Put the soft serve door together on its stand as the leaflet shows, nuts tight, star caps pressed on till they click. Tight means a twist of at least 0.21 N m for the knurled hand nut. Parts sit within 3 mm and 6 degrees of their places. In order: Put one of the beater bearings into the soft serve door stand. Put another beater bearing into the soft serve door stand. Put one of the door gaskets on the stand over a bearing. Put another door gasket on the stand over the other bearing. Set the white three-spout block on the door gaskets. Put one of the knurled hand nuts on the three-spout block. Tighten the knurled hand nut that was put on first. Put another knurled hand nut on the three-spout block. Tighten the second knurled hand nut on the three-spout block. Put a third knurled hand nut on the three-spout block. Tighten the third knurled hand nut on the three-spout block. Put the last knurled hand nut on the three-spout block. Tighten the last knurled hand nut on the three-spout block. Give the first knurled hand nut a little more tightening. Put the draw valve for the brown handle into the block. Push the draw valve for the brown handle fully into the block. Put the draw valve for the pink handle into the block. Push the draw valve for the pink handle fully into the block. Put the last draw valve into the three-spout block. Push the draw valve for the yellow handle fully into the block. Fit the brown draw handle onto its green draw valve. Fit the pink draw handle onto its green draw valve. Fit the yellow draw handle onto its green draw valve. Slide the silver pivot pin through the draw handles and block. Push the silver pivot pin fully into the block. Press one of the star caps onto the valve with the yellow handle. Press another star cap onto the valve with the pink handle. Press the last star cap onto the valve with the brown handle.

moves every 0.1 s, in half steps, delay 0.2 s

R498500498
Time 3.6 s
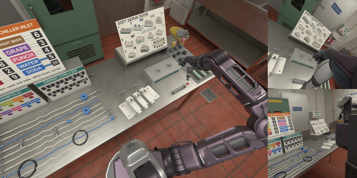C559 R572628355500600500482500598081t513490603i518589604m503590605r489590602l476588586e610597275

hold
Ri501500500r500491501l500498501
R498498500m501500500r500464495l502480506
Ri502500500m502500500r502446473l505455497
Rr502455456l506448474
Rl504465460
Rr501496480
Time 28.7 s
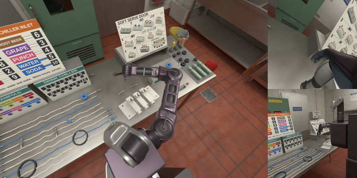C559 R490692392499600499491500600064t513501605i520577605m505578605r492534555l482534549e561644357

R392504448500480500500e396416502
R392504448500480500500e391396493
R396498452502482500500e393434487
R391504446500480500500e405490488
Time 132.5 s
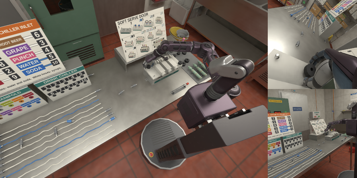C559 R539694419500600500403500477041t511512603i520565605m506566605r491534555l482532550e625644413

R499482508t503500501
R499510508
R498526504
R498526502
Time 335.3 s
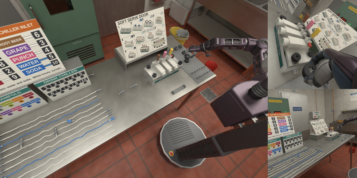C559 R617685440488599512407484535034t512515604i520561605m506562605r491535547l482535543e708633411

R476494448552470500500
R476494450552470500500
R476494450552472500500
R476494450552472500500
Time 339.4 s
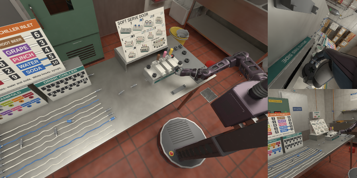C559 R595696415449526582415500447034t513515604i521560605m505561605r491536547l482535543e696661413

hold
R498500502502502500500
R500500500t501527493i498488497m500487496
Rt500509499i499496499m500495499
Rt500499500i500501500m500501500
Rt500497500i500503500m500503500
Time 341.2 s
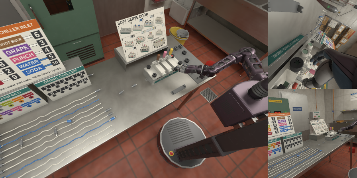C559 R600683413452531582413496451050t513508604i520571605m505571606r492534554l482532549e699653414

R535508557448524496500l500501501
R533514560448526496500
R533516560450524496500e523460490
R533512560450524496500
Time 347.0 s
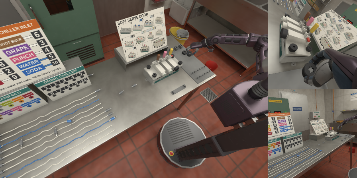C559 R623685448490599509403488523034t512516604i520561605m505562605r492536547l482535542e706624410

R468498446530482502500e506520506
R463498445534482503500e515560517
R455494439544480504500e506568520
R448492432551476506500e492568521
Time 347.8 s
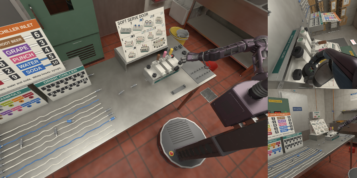C559 R606682425475578558403481484034t512516604i520561605m505563605r492536547l482535542e701630413

R450496428553474506500e435530509
R448506430552474504500
R449518434552476504500
R456546451540482503500
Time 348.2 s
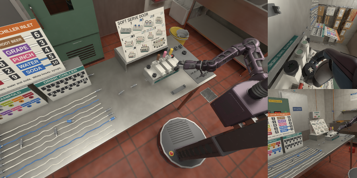C559 R595680411462552576408489462034t513516604i520561605m505562605r492536547l482535542e690637415

R468574474526488502500e456572496
R482576495514494501500
R490558501
R496532502
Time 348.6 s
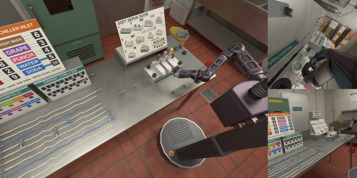C559 R586688402451528582414499449034t513516604i520561605m505562605r492536547l482535542e677648415

R498514500
R500506500
hold
hold
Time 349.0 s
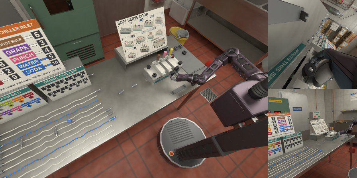C559 R585696403450526582415501448034t513516604i520561605m505562605r492536547l482535542e676655415

hold
hold
R496498500502500502500
R494496504
R494498506502500502500
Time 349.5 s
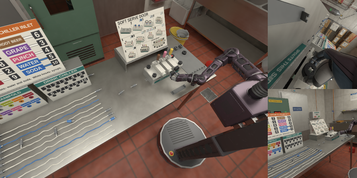C559 R585696403450526582415501448034t513516604i520561605m505562605r492536547l482535542e676655415

R494498506
R494500506
R493498507
R493500509
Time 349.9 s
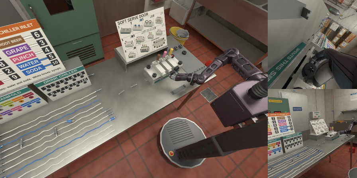C559 R584696404449524583415500448034t513516604i520561605m505562605r492536547l482535542e676656415

R493500509
R493500509
R493498507t502534488
R493498507
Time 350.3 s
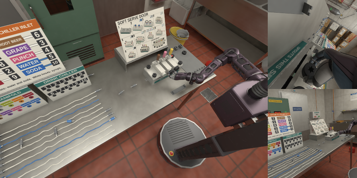C559 R583696406449525583415500448034t513516604i520561605m505562605r492536547l482535542e676655415

R494500506
R493500511
R491500513e494490500
R491500515e494490500
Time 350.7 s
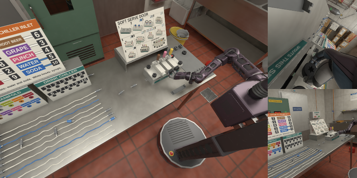C559 R582696407449525583415500448034t513516604i520561605m505562605r492536547l482535542e676655415

R489500515e496494500
R496502502500500500500
R498500502
hold
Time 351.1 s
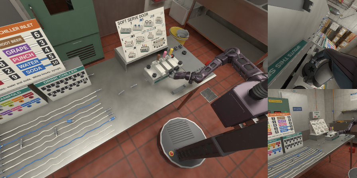C559 R582696408449525582415500447034t513515604i520561605m506562605r492536547l482535542e676654415

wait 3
R498500502
R500500500t501526492i498487497m500487496
Rt500509498i499496499m500495499
Rt500499500i500501500m500501500
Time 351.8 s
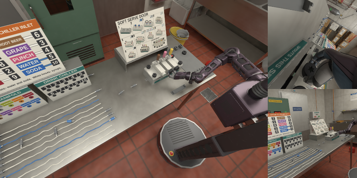C559 R582696407449525582415500447034t513516604i520561605m505562605r492536547l482535542e676654415

Rt500497500i500503500m500503500
Rt500495500i500504500m500505500
Rt500493500i500507500m500507500r500500503l500499503
Rt500496500r500499503
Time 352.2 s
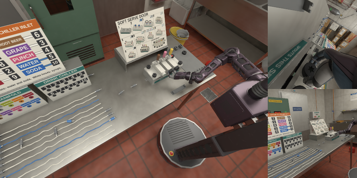C559 R582696407449525582415500447039t513513604i520564605m506565606r492536547l482535542e676654415

Rt500499500i500503500m500501500r500498506l500498505
R500496494t500501500r500499504l500499502
R503480490i499499500
R509458483500502500500t500501500r500500502l501500501
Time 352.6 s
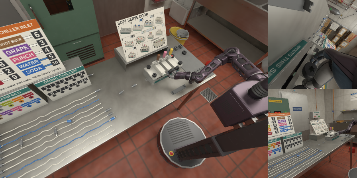C559 R582696408449525582415500447049t513509604i520570605m506570606r492534552l482533546e676654415

R520430478496508498500l500500502
R532416479490516495500t500497500i500504500m500504500r500500502
R542432499479528492500i500504500l500500501
R546462520471538488500l501500502e510442499
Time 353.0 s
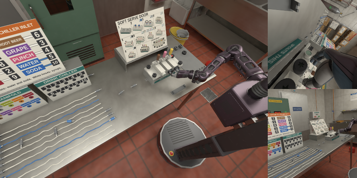C559 R585686405452527584413500450047t513510604i520569605m506569606r492534554l482533548e677649415

R547486534465546487500t500498500e510452499
R545496541465548487500e512464499
R544502543465548487500e508466495
R542502545465546487500e509448493
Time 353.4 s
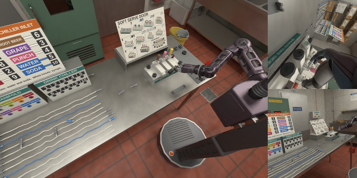C559 R595680409477547585403499475054t513506604i520573605m506573606r492534555l482533550e679638415

R542502547463546489500e511434489
R542502549463548491500e511430485
R542502555463550495500e517444487
R541500561466548499500e523472492
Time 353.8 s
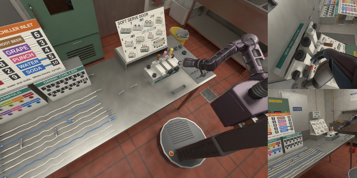C559 R605681418508568573400505506054t513506604i520573605m506573606r492534555l482533550e681628414

R541502567466548505500e534496499
R540504571469548509500
R536506575471548514500
R534504580473550518500
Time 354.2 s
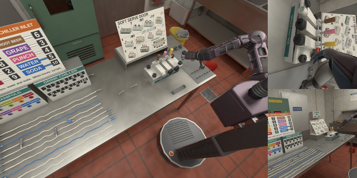C559 R615682430528583548408510538054t513506604i520573605m506573606r492534555l482533550e686621412

R533504582476548524500
R531504584478546528500
R529504588482546531500
R527502588487548533500
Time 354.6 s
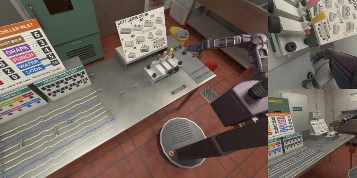C559 R622684446527594521424508565054t513506604i520573605m506573606r492534555l482533550e693626413

R525504586489546535500
R523506586489546535500
R523506586491546537500
R523508586491546537500
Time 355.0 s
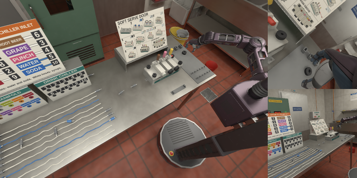C559 R627685463508600504448501585054t513506604i520573605m506573606r492534555l482533550e697633414

R523522584491546537500
R520542577491542533500
R512572555494530523500
R507588532499518512500
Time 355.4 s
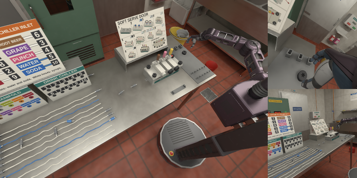C559 R631688481483598497478499597054t513506604i520573605m506573606r492534555l482533550e696640415

R499578510e488540497
R498556500502502502500e494526496
R498528496e498514498
Re498506500
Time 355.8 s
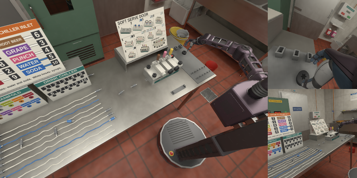C559 R633704487475597497489500599054t513506604i520573605m506573606r492534555l482533550e692650415

hold
hold
hold
R498510496
R495522492
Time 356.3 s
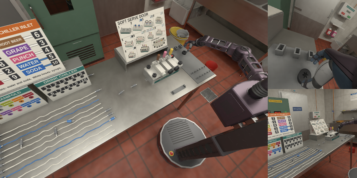C559 R632706487474597498489500599054t513506604i520573605m506573606r492534555l482533550e691652415

R495532492500498500500
R495534492
R498530494
R498522496
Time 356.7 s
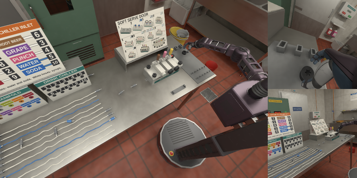C559 R632711486474597497488500599054t513506604i520573605m506573606r492534555l482533550e691654415

R500512498
R500504498
hold
Rt500507500i500494500m500494500
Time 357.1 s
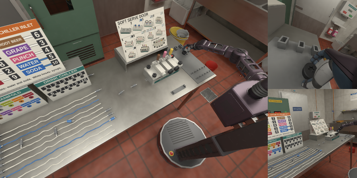C559 R632715486474597497488500599054t513506604i520573605m506573606r492534555l482533550e690657415

Rt500513500i500488500m500488500
Ri500488500m500488500
Rt500511500i500488500m500488500
Rt500505500i500499500m500497499
Rt502519496i499494499m499493497r500500498l500500498
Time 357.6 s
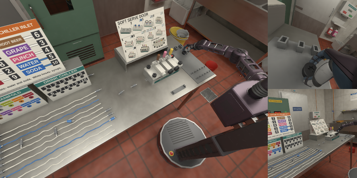C559 R632715486474597497488500599038t513514605i520564605m506564606r492534555l482533550e690657415

Rt503532489i499489496m499488494
Rt503534488i498485496m499485494r500500497
Rt503534487i498481495m500481493l501500498
Rt502532488i498480495r500500498
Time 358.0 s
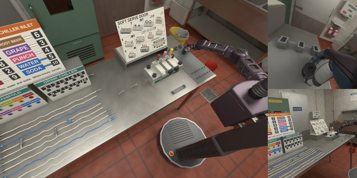C559 R632715486474597497488500599035t513516605i520563606m505563605r492534554l482533549e690657415

Rr500500498l501500498
Rr500500498l500500498
hold
Rt504534487i498482495r500500498l500500498
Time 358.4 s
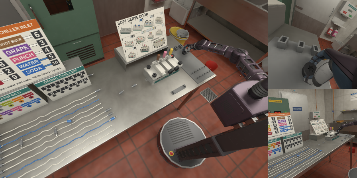C559 R632715486474597497488500599034t513516604i520563605m506563605r492534552l483533547e690657415

R498488498
R498468498
R496442494502498500500r499501498l500501499
R493416487504496498500e520452504
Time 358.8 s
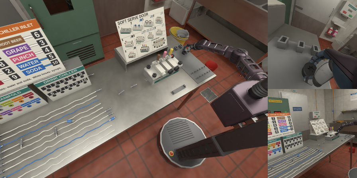C559 R632715486474597497488500599034t512516604i520562605m506563605r492534549l482533545e690656415

R482408469513488493500e528440502
R468418446525478488500
R456438425533468483500m499482494r500501499l500501499
R451460418537464481500
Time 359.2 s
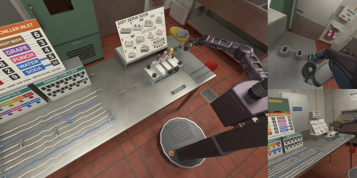C559 R630700484476597500485496599034t513516604i520562605m506563605r491535548l482534544e694648415

R447472414539464481500
R447478414539464481500
R447478414539462481500
R449478416537462481500
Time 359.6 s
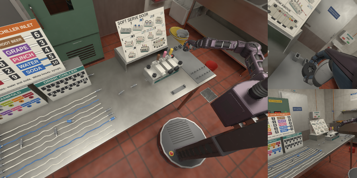C559 R622691469486597521461475589034t513516604i520563605m505563605r492536547l482535543e699642414

R449478416537462481500e482484501
R449480414539462481500
R451480416539464481500
R449478416539464481500
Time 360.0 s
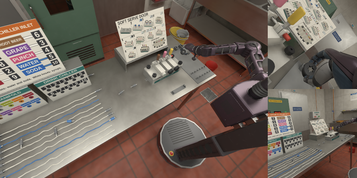C559 R611686453490590543436461567034t513516604i520563605m505563605r492536547l482535543e697641415

R451480416539464481500
R451480416539462481500e454480502
R451480418539462481500e450474500
R451480418541462481500e444472496
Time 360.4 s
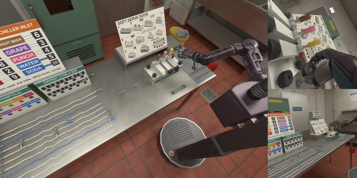C559 R602682437488577563418457536034t513516604i520563605m505563605r492536547l482535543e690638415

R451484416541464481500e441474495
R451482418539464481500e437470489
R451478418539464481500
R453480417539462481500
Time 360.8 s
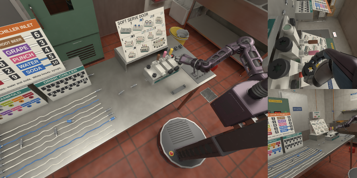C559 R592677421478559578407463502034t513516604i520563605m505563605r492536547l482535543e679633415

R453486417539462481500
R454494421539464481500e440484481
R454520429537466481500e447524490
R459554443531470485500e464578503
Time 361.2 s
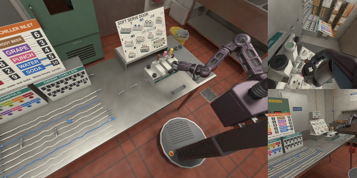C559 R582673405464541584407480470034t513516604i520563605m505563605r492536547l482535543e667627412

R469584464521478490500e483618509
R481598485512488495500
R490586499e520630502
R494564502e528614498
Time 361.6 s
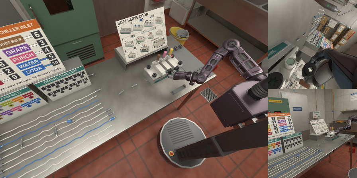C559 R573682394450527583414498449034t513516604i520563605m505563605r492536547l482535543e659639411

R500538502e526578496
R500518500
hold
hold
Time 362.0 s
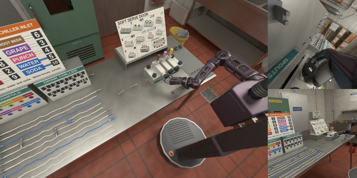C559 R572695394449526582415500448034t513516604i520563605m505563605r492536547l482535543e662660411

hold
hold
R498498502500500498500
R496498506498500498500
R495498508
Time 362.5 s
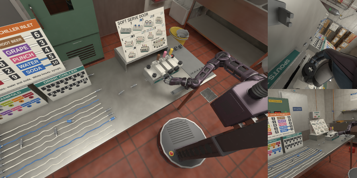C559 R572696394449526582415500448034t513516604i520563605m505563605r492536547l482535543e663661411

R495498508
R493498509
R493500509
R493500507
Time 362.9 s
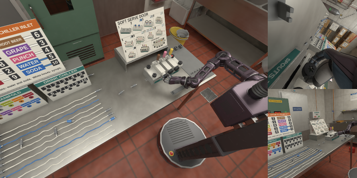C559 R571696396449527582415500448034t513516604i520563605m505563605r492536547l482535543e663660411

R494500506
R493500509
R493500509
R493500509
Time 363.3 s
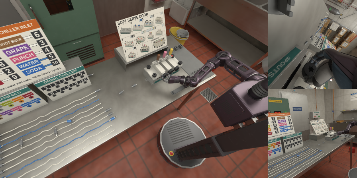C559 R570696398449527582415500448034t513516604i520562605m505563605r492536547l482535543e663660411

R495500508t505534487i497481495r500501500
R493500511
R491500513
R491500515
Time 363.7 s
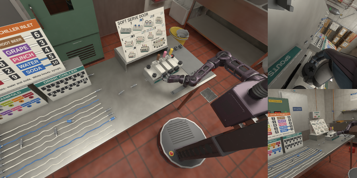C559 R569696399449527582415500447034t513516604i520563605m505563605r492536547l482535543e663660411

R489500517
hold
R498502502t502535487i498482495m500484495
hold
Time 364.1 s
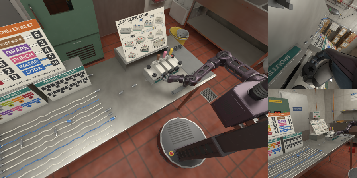C559 R569695400449527582415500447034t515515604i519562605m505562605r492536547l482535543e663659411

R496502504500500500500
hold
R496502504
Rt501535487
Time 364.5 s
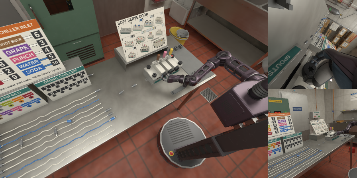C559 R569695399449527582415500447034t515516604i519562605m506562605r492536547l482535543e663660411

R498502504
R500502500
Rt500520495i499490498m500491498
R500502500t500502500i500499500m500499500
Rt500498500i500502500m500502500
Rt500496500i500504500m500503500
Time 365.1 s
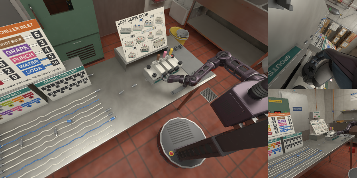C559 R569695399449527582415500447035t514515604i519563605m506562605r492536547l482535543e663660411

Rt500492500i500507500m500506500r500500501l500500501
Rt499494500i500507500m500506500r500498503l500498502
Rt499497500i501502500r500497504l501498505
Rt499501500m500501500r500499504l500499503
